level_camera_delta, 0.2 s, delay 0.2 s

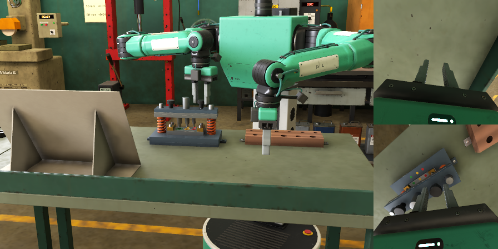R 47 319 1467, 1 100 0, 84 0 -54, 34. L 215 379 1105, 0 100 0, -18 0 -98, 32. Base. Camera 474, 0 27 96, 100 2 0

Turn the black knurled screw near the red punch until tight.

R501500499499403500500 L500500500 B500500500
